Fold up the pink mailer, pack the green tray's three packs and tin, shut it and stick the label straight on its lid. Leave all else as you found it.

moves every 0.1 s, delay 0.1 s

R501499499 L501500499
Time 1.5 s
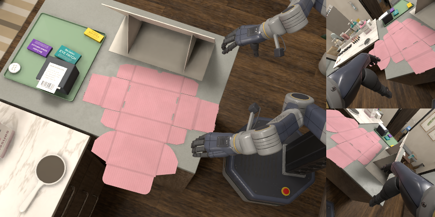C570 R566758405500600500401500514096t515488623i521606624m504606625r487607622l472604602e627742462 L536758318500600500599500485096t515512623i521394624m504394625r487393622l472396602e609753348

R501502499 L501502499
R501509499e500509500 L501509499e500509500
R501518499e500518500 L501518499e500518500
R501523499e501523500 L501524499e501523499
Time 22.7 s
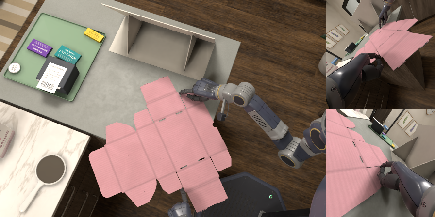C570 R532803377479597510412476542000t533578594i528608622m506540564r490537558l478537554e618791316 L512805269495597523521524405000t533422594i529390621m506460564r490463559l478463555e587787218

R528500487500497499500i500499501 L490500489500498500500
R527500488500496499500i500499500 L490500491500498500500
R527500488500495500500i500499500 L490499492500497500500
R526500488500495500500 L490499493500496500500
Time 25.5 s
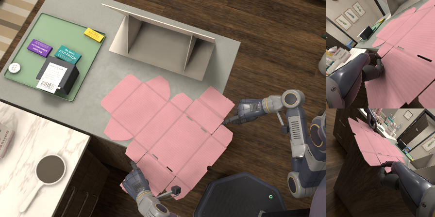C570 R571804355478598499402478495000t533578594i529610621m506540564r490537558l478537554e620786290 L472805297488597519553522418000t533422594i529390621m506460564r490463559l478463555e553790233

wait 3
R501500500
hold
hold
R506495500 L499497497
R510489500 L497494494
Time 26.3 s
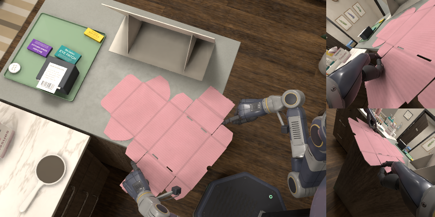C570 R571804355478598499402478496000t533578594i529610621m506540564r490537558l478537554e619786290 L472805297488597519553522418000t533422594i529390621m506460564r490463559l478463555e553790233

R501479499500498499500 L496487495
R486474498500496499500 L496482498500499500500
R468481497500493499500 L494479504499498499500
R454492496500491499500 L492479510499496499500
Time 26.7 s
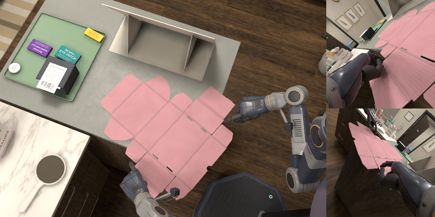C570 R568795354479598499403479491000t533578594i529610621m506540564r490537558l478537554e620789299 L470799296488597519553522418000t533422594i529390621m506460564r490463559l478463555e548789235

R448497495500491499500 L489484519498494498500
R447497495501491499500 L487490527498492498500
R448497495501490500500 L486494530497491498500
R448498495500490500500 L486494529497490497500
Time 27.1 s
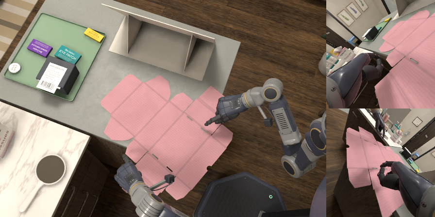C570 R545793352482598496404482477000t533578594i529610621m506540564r490537558l478537554e617791317 L464793305490598515562518424000t533422594i529390621m506460564r490463559l478463555e540785242

R448498495500491500500 L485493529498490497500
R447498494501491500500 L485494529498491498500
R447498494501491500500e472490541 L485494529497491498500
R448497494500491500500e468486539 L486494529497491498500
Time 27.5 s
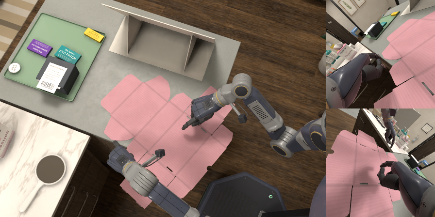C570 R522793350485599494408484463000t533578594i529610621m506540564r490537558l478537554e606788335 L458791318493599509573512433000t533422594i529390621m506460564r490463559l478463555e531778253

R448497495500491500500 L486494529498491498500
R448498494500491500500 L485494529498491498500
R448498494501491500500 L485494529498491498500
R451497494501491500500 L486494526498492498500
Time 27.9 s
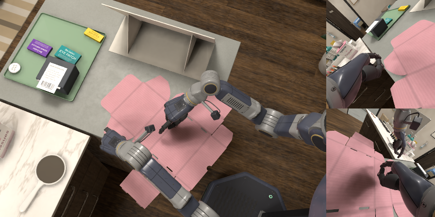C570 R499792348488599492414486451000t533578594i529610621m506540564r490537558l478537554e589779348 L451789331496600504582506443000t533422594i529390621m506460564r490463559l478463555e524767264

R470498496 L492496515499495499500
R490499498
L503499499
R502499499500500501500
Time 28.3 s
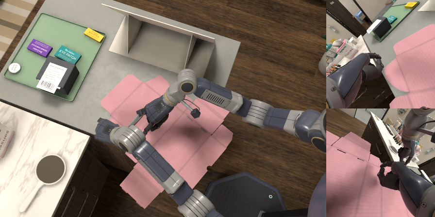C570 R488792347489599492417486445000t533578594i529610621m506540564r490537558l478537554e583775350 L448788337497600502586503448000t533422594i529390621m506460564r490463559l478463555e522762267

hold
hold
R500500500 L499501499
R500500500
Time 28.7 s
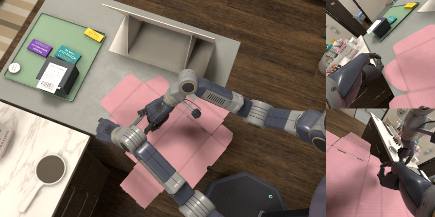C570 R488792347488599492418486445000t533578594i529610621m506540564r490537558l478537554e583775350 L448788337497600502585504448000t533422594i529390621m506460564r490463559l478463555e522762267

hold
L501499499
hold
hold
B502502496
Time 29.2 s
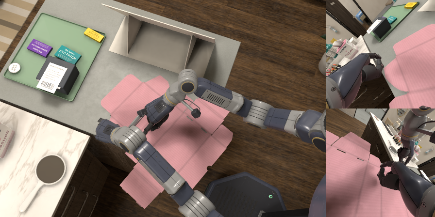C570 R488792347488599492418486445000t533578594i529610621m506540564r490537558l478537554e583775350 L448788337497600502585504448000t533422594i529390621m506460564r490463559l478463555e522762267

B506509484
B512519467
B519528452
B524534442
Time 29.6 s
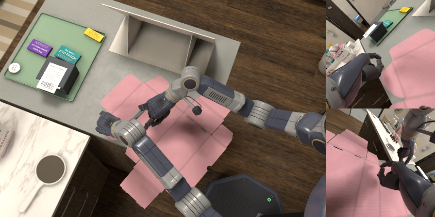C570 R489792354487599493413485453000t533578594i529610621m506540564r490537558l478537554e583775349 L448788347497600502580504441000t533422594i529390621m506460564r490463559l478463555e515762271

B526538436
B526538434
B525535438
B521530447
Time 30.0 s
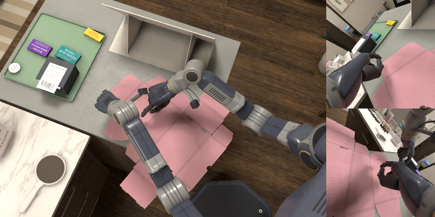C570 R490792367486599496405486471000t533578594i529610621m506540564r490537558l478537554e582775344 L448789368498600503567504426000t533422594i529390621m506460564r490463559l478463555e501762281

B515523460
B509513476
L503498499
hold
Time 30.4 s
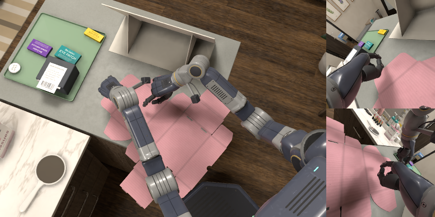C570 R492792372486599497403486479000t533578594i529610621m506540564r490537558l478537554e582775342 L450789378498600503561504421000t533422594i529390621m506460564r490463559l478463555e495762286

R503499500
hold
hold
hold
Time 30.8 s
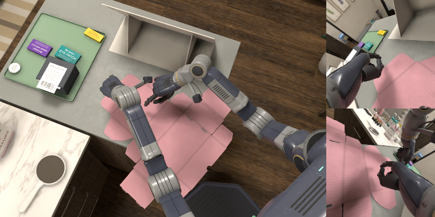C570 R493792373486599497403486478000t533578594i529610621m506540564r490537558l478537554e582775342 L451788378498600503561504421000t533422594i529390621m506460564r490463559l478463555e496762286

hold
hold
hold
hold
